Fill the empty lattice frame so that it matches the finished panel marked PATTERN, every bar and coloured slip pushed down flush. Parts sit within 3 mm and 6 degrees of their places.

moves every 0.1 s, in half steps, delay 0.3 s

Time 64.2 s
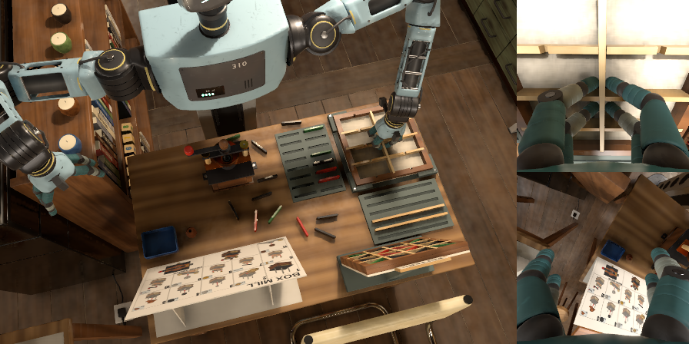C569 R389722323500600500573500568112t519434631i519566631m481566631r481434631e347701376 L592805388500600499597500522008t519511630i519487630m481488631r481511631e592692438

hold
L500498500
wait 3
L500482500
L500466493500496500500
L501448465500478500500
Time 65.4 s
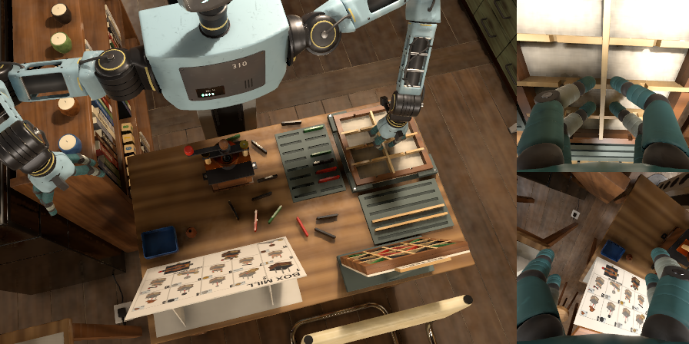C569 R389722323500600500573500568112t519434631i519566631m481566631r481434631e347701376 L592798383500600499595500532015t519515631i519484631m481484631r481516631e591691439

L502492357500384500500t500502501i500498501m500498501r500502501
L499496358498380499500t500502501i500496501r500504501
L499496358498380499500m500494503r500506503
L499500354498386499500e503564382
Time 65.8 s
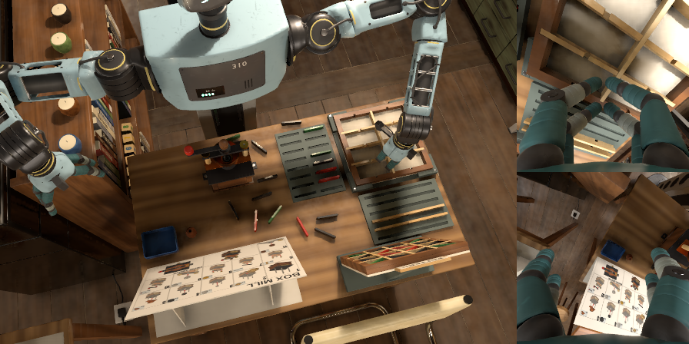C569 R389722323500600500573500568112t519434631i519566631m481566631r481434631e347701376 L593794361500600501562500579000t519509629i519494628m481493629r481507629e597701427

L499504354498396499500m500498501r500501501
L500516380498420499500
L500528413498446499500
L499528452497470498500
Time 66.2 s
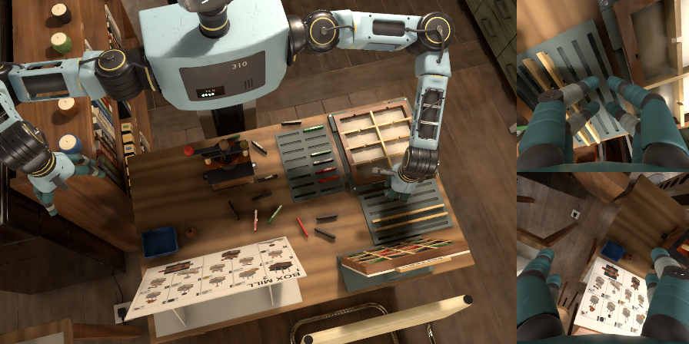C569 R389722323500600500573500568112t519434631i519566631m481566631r481434631e347701376 L593794337499600501502499600008t519512631i519488630m481488631r481513631e598712408

L499520478
L500510496
hold
hold
